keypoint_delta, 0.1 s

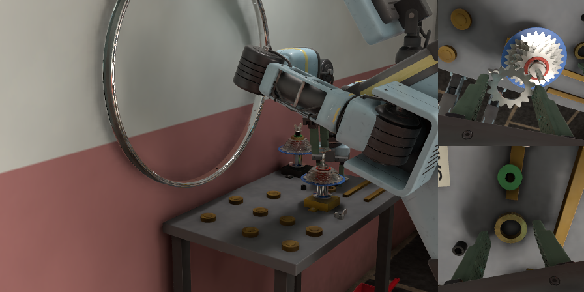R 337 592 1740, -1 100 -1, 95 1 -31, 55. L 273 432 1569, 7 100 -2, 52 -2 86, 57. Base. Camera 620, 0 26 97, 100 1 0

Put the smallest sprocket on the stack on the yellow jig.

R500500500500499500500499500 L514512534489499497516500511
